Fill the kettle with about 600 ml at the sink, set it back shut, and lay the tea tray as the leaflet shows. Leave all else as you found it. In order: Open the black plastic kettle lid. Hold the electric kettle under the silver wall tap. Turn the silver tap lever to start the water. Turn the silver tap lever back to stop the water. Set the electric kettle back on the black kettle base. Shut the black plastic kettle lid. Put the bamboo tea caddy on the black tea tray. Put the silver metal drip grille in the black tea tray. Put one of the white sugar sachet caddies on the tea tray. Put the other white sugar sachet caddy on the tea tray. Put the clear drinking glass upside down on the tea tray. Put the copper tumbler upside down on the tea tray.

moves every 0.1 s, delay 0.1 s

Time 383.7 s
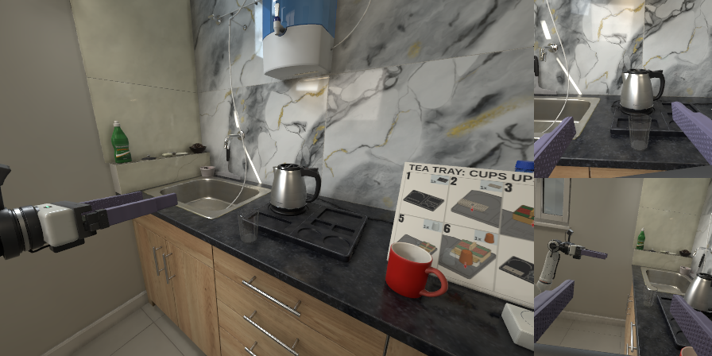C515 R581520284417507555555500583128e622581214 L440541354554507584584485448128e403609277 E525515

hold
E492501
E470504
E438508
E405512
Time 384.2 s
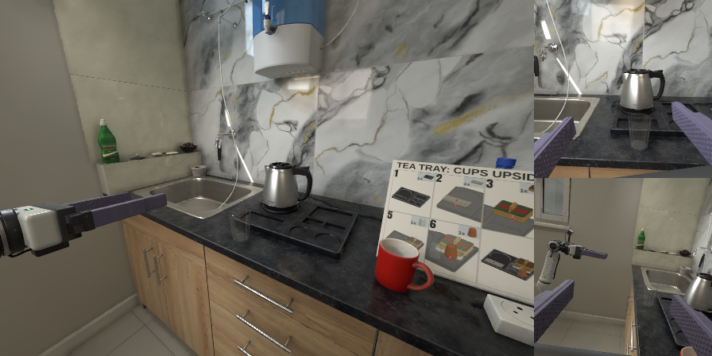C516 R574520293411507546546500589128e623581227 L426540346544507590589485457128e398608266 E519516

E379516
E361518
E355519
E361518
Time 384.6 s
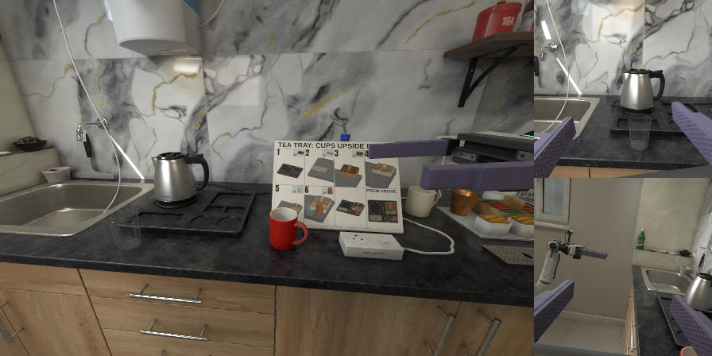C520 R527518322401507491491500600128e603579293 L374539288489507599598485512128e392607205 E486520

E379516
E407513
E442508
hold
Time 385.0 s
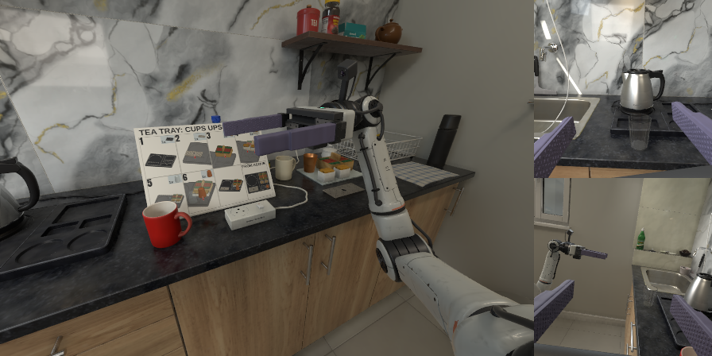C524 R481516324415507447447500585128e562578332 L360537224446507584582485555128e414605158 E459524

hold
hold
hold
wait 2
L504500508497502500497
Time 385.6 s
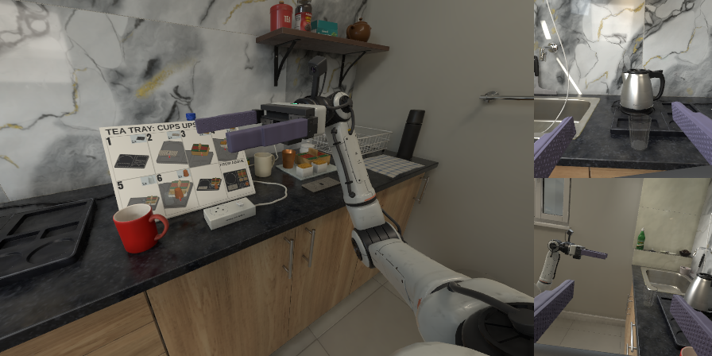C524 R479516323417507445445500584128e560578333 L360537221444507582581485557128e415605157 E458524

L508500518494505499490
L514499527491507499500
L519499534489508498484
L524500538488509498500
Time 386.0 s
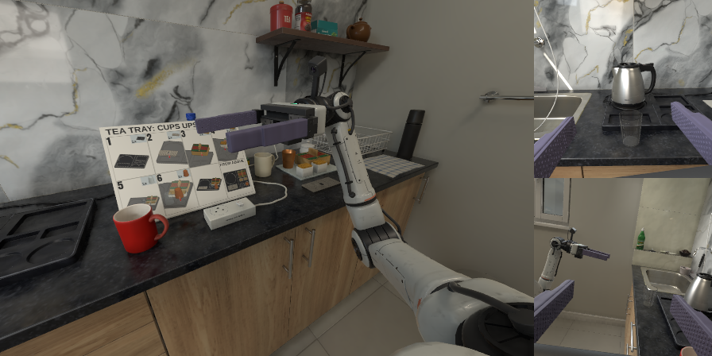C524 R479516323417507445445500584128e560578333 L364537230450516585585489551112e407595152 E458524

L527501539488510498493
L530503538488511498500
L530504535489510499494
L522502525492507499500
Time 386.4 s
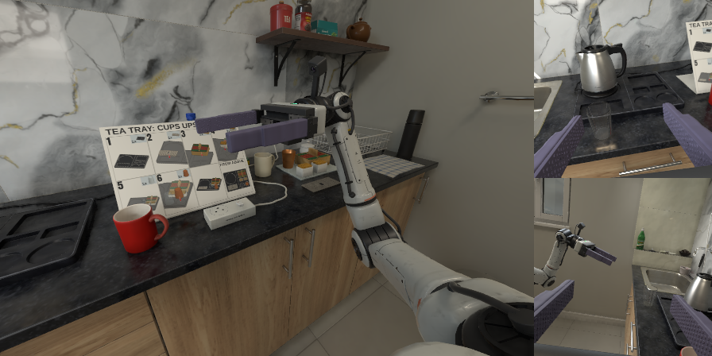C524 R479516323417507445445500584128e560578333 L376538247464534587591495540099e397574146 E458524

L513501516495505499500
L508500511497504499500
L508499511497504500500
L508499511497503500500
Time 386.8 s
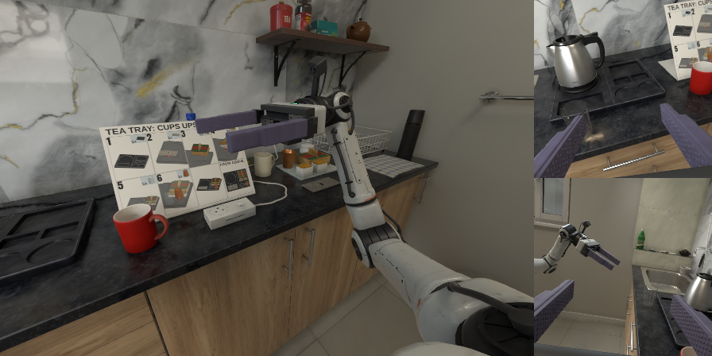C524 R479516323417507445445500584128e560578333 L382538254470542586594498534099e394560142 E458524

L508500511497503499500e499473494
L507500510497503499494e496481502
L508500513496504499500e486499523
L512501518494505499500e476514546
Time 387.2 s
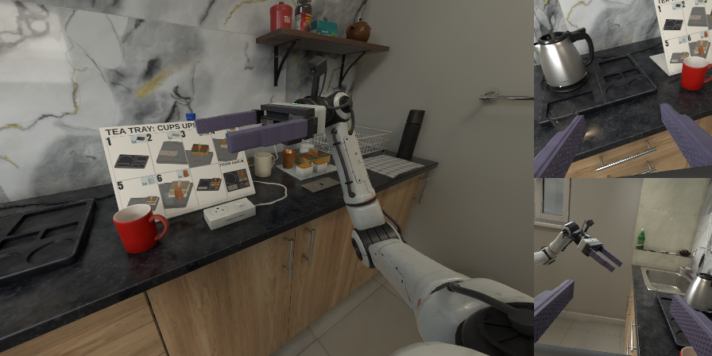C524 R479517323417507445445500584128e560578333 L385539258474547584595499531099e392553144 E458524

L515501523493506499500e476510555
L515500521493505499500
L513500517494505500500
L509500511496503500500
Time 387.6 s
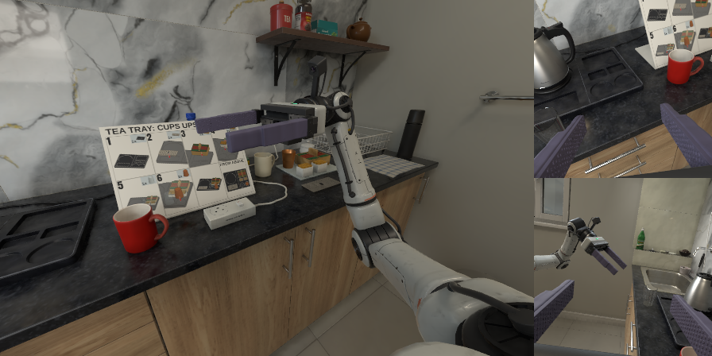C524 R479516323417507445445500584128e560578333 L392539267482555581597500522099e384555165 E458524

L504500505499501500497
hold
hold
hold
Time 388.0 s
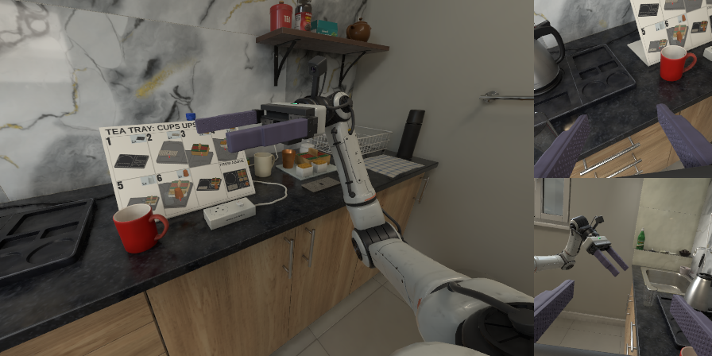C524 R479516323417507445445500584128e560578333 L393539269483557580598500521090e383554168 E458524

hold
hold
R498500499500500499500
R495501497501501497500
R491502495502503494500
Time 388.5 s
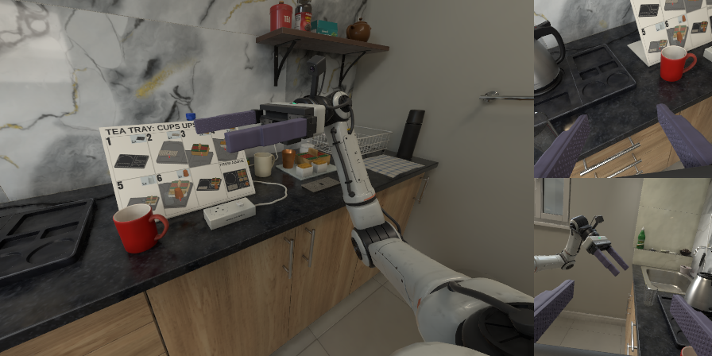C524 R478517323416509446446501584128e560577334 L393539269483557580598500521090e383554168 E458524

R487504493503504491500
R484506492504506489500e507481506
R482508493504508488500e510477506
R482510495505510487500e510473506
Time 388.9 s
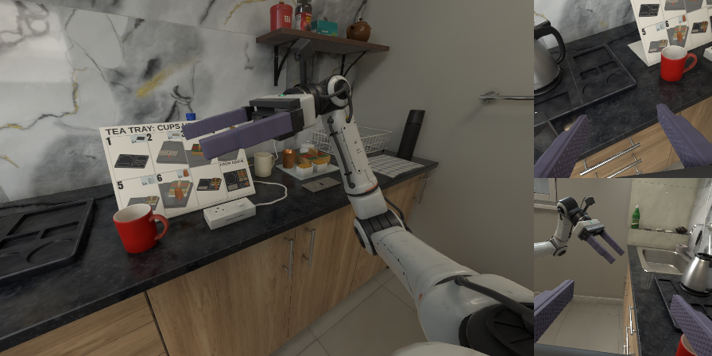C524 R471519320415525454454504588128e562568336 L393539269483557580598500521090e383554168 E458524

R483513498505512486500e511471505
R485516501505515486500e514470503
R489517506505517487500e517470501
R493517511505518489500e518471499
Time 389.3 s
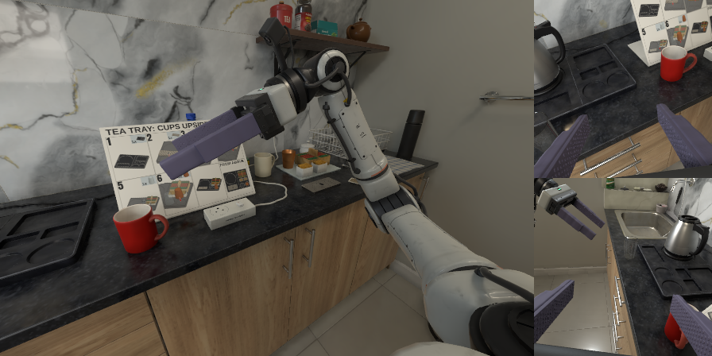C524 R465526320415546475475505597128e567555338 L393539269483557580598500521090e383554168 E458524

R497517516504519491500e522473496
R500516519503519493500e522476494 Le500500499
R504515520503518495500e521479492
R506514521502517497500e519485492
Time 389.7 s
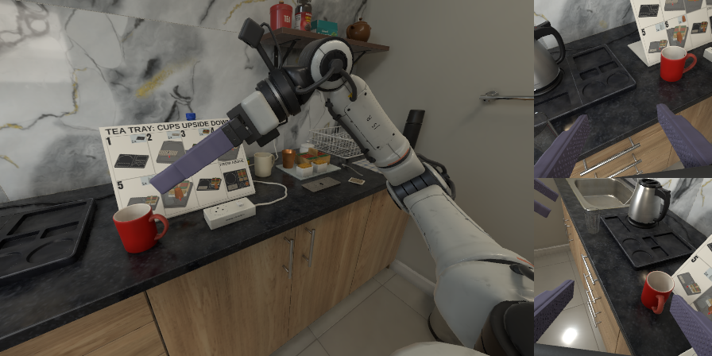C524 R464533328418557502503501600128e576544336 L393539269483557580598500521090e383554168 E458524

R508511520501516498500e520486491
R509509518501514499500e517490492
R509507515501512500500e514494493
R507506512500509500500e512495494
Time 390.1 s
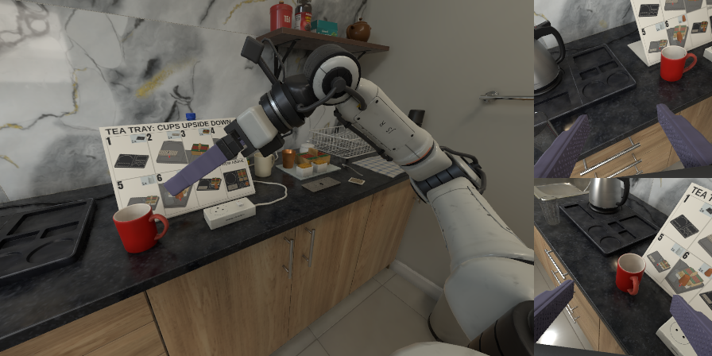C524 R468538336421558520525500597128e584540332 L393539269483557580598500521090e383554168 E458524

R506505509500506500500e508496495
R503503505500504500500e505497497
R501501502e501498499
hold
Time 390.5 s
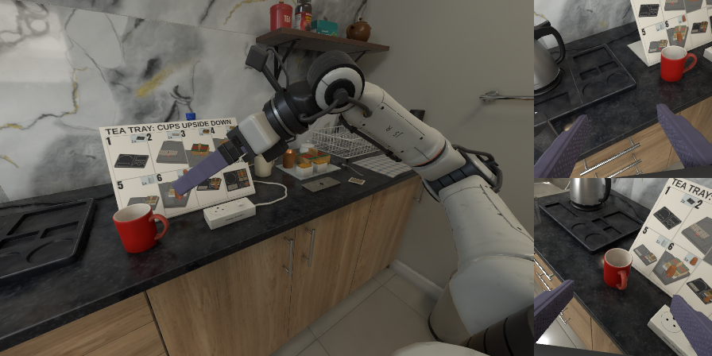C524 R470539338422557526531500595128e586538331 L393539269483557580598500521090e383554168 E458524

hold
hold
R500496500e501497500 L500497500e500496501
R500489500e501490500 L500489500e500489501
R500482500e501483500 L500482500e500482501
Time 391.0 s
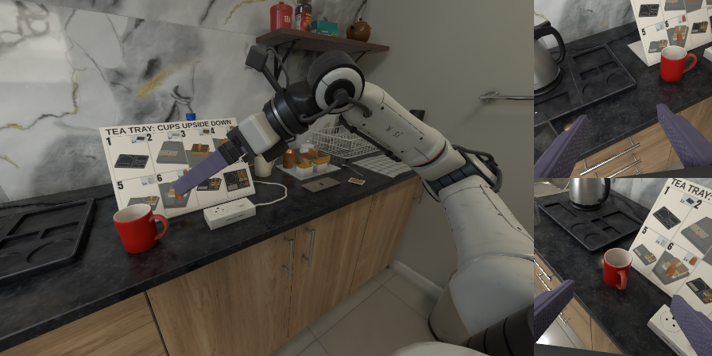C524 R470538338422558526531500595128e586537331 L393539269483557580598500521090e383553168 E458524

R500479500e500481500 L500479500e500479501
R500481500e499483501 L500481500e499482502
R500487500e501486500 L500487500e501485499
Re503491499 L500495500
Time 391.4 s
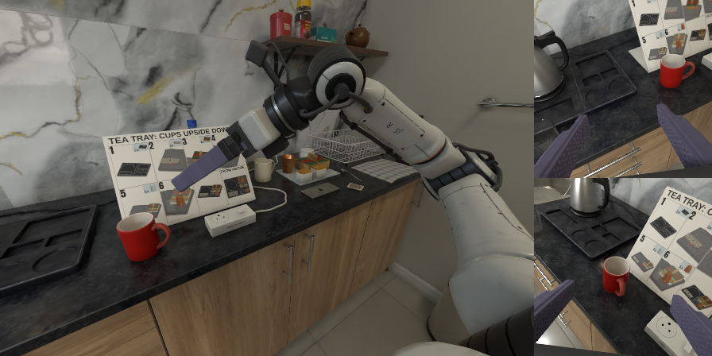C524 R470538338422558526531500595128e586537331 L393537269483557580598500521090e383553168 E458524

hold
R500500500
hold
hold
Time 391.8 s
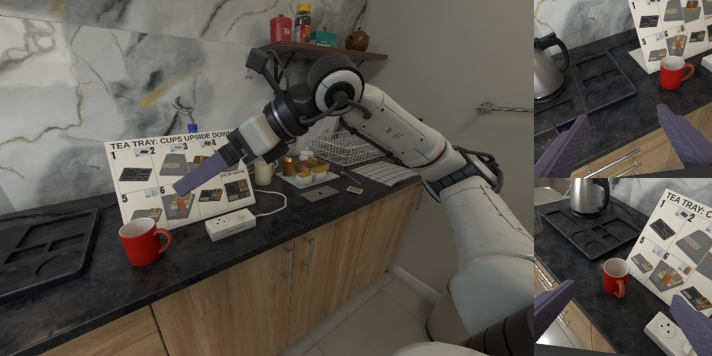C524 R470539338422558526531500595128e586538331 L393539269483557580598500521090e383555167 E458524

B500500501
B499500505
B498500512
B497500519
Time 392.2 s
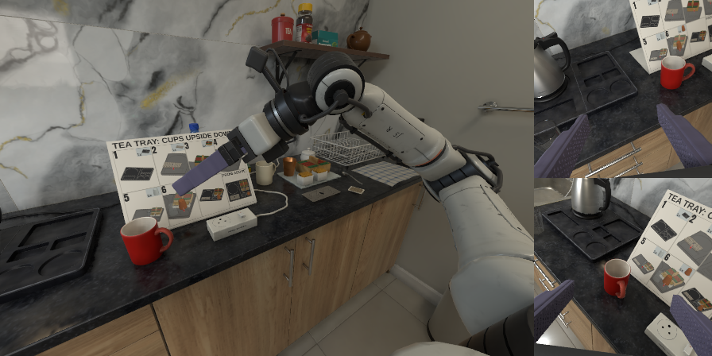C524 R470539338422558526531500595128e587538330 L393539269483557580598500521090e383555169 E458524

B496500527
L499500499 B495500534
B494500541
R499500499 B493500547
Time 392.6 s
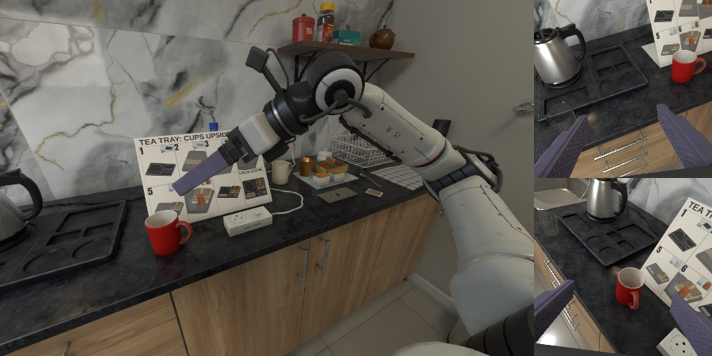C524 R470539338422558526531500595128e586538331 L393539269483557580598500521090e383555167 E458524

B492499553
B491499558
B490499564
L500500499 B489500568
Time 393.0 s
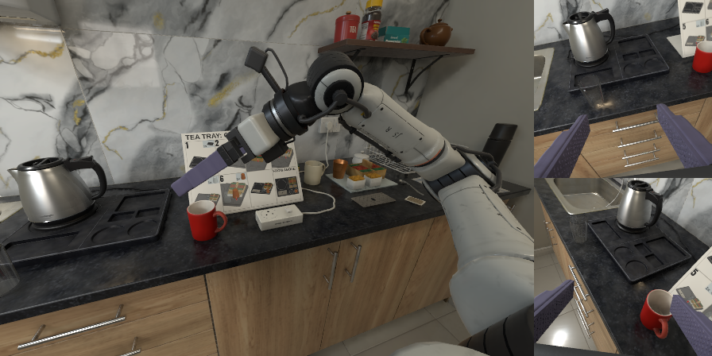C524 R469539338422558525531500595128e589538329 L393539269483557580598500521090e382555171 E458524

B489500572
B489499575
B488499578
R500500500 B488499580
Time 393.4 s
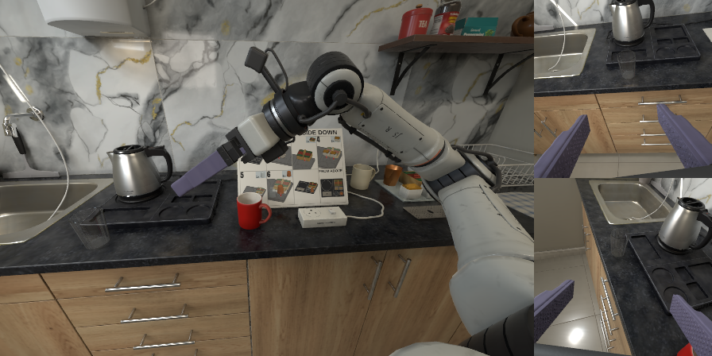C524 R469539338422558525531500595128e589538329 L393539269483557580598500521090e381555171 E458524

B488499582
B487499583
B487499582
L500499499 B488499581
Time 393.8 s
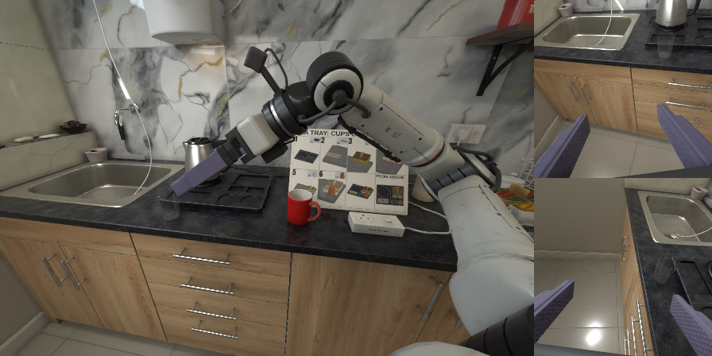C524 R469539338422558525531500595128e586538331 L393539269483557580598500521090e383555167 E458524

B488499580
B488499578
B489499575
B489499572
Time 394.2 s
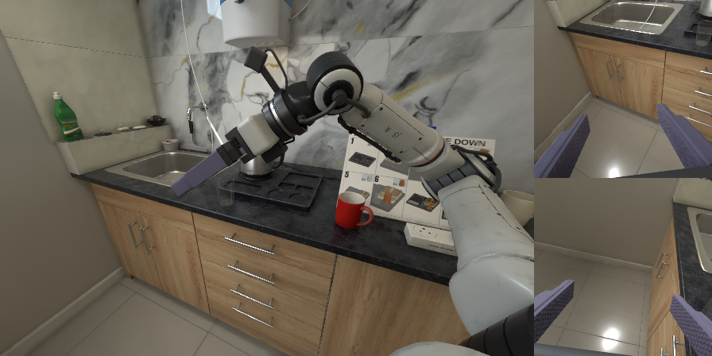C524 R469539338422558525531500595128e586538331 L393539269483557580598500521090e383555167 E458524

B490500568
B490500564
L500500501 B491499559
B492499553
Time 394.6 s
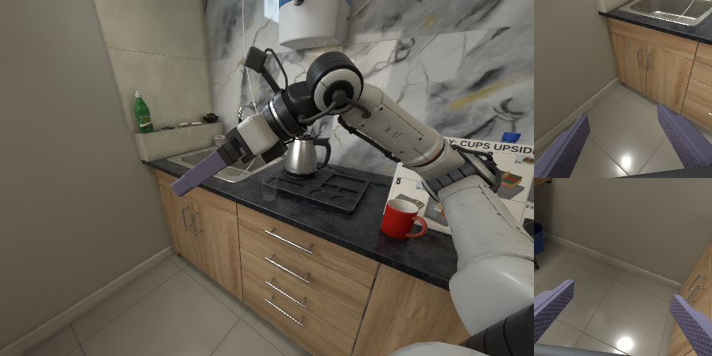C524 R469539338422558526531500595128e588538330 L393539269483557580598500520090e382555170 E458524

R501500501 B493500546
B494500540
L500500500 B495500534
B496500527
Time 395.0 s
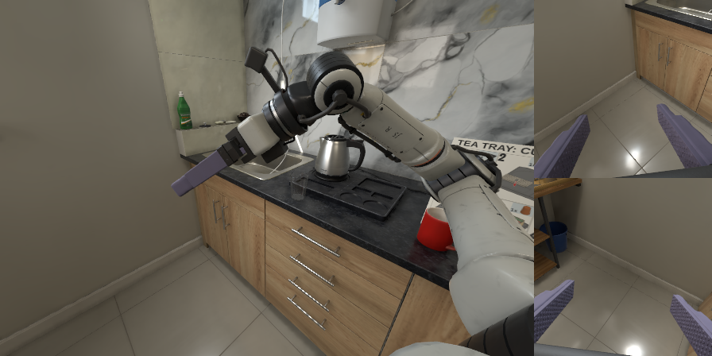C524 R469539338422558526531500595128e586538331 L393539269483557580598500521090e383555167 E458524

R501500500 B497500519
L500501501 B498500512
R501500501
L501500501
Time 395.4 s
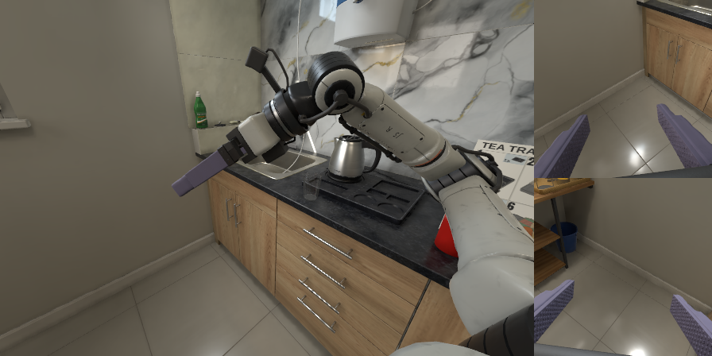C524 R470539338422558526531500595128e586538331 L393539269483557580598500521090e383555167 E458524

hold
L500500500
hold
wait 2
B502500500
